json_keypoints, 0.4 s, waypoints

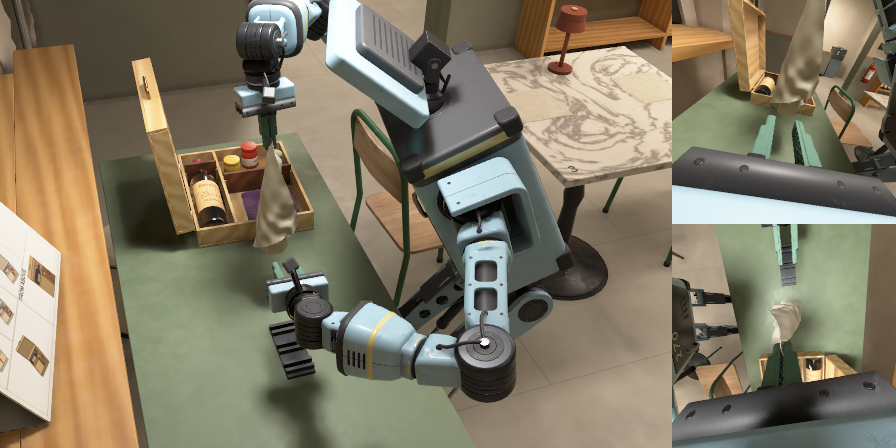R 454 36 389, -6 13 -99, 96 29 -2, 2. L 442 205 198, 15 -97 -21, -99 -15 -1, 25. Base. Camera 546 1307 1192, -14 -77 -62, -99 16 3
{"right": {"points": [461.3, 20.8, 507.9, 443.6, 33.3, 389.4, 464.6, 39.6, 388.9]}, "left": {"points": [423.4, 321.1, 222.8, 419.6, 201.7, 197.5, 463.8, 208.6, 198.1]}, "base": [0.0, 0.0, 0.000]}

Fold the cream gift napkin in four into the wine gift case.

{"right": {"points": [461.2, 20.6, 507.8, 442.0, 32.9, 389.3, 465.9, 40.1, 388.8]}, "base": [0.0, 0.1, 0.000]}
